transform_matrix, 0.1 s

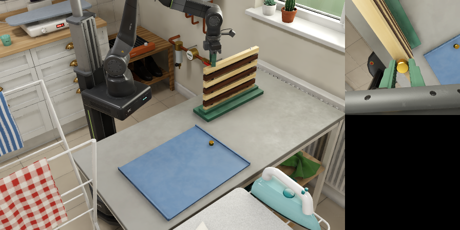R 510 191 295, 0 0 -100, 71 -70 0, 21. Base. Camera 1261 -1156 1146, -48 64 -60, 82 57 -4
matrix: 0.701 0.714 -0.001 0.510 0.714 -0.701 0.001 0.191 0.000 -0.001 -1.000 0.295; gripper: 0.021
base: 0.000 0.000 0.000

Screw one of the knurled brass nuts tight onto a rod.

matrix: 0.720 0.694 -0.002 0.510 0.694 -0.720 0.001 0.191 -0.001 -0.002 -1.000 0.295; gripper: 0.036
